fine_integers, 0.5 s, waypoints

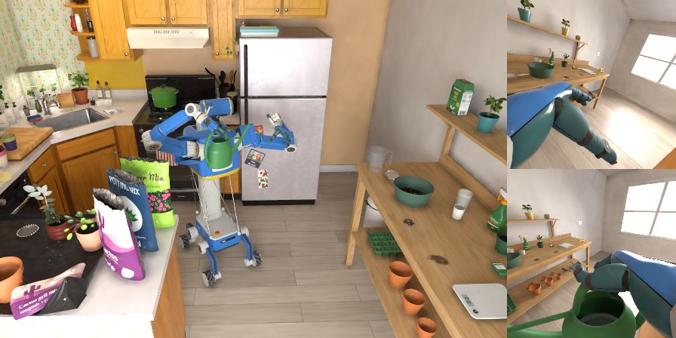R 509 -152 387, 23 62 -75, 97 -22 12, 0, tips 53 59 107, 20 42 78, 4 42 52. L 456 230 235, 44 -73 -53, -87 -48 -6, 96, tips 15 12 123, 21 -106 124, 4 -106 125. Base. Camera 2082 -928 1150, -75 45 -48, 52 86 0
50878,-15169,38661,-20360,-16929,-8747,0,5332,5927,10722,1979,4230,7833,425,4154,5155,45596,22987,23493,20522,-12588,11900,9600,1513,1193,12311,2122,-10562,12425,408,-10615,12531,0,0,0

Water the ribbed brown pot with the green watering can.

50713,-15392,38829,-20373,-16937,-8707,0,3547,7345,10284,2171,4052,6870,550,4396,4979,45468,22843,23583,20525,-12589,11917,9600,1513,1193,12311,2123,-10561,12426,408,-10614,12531,-1180,-14366,-2559
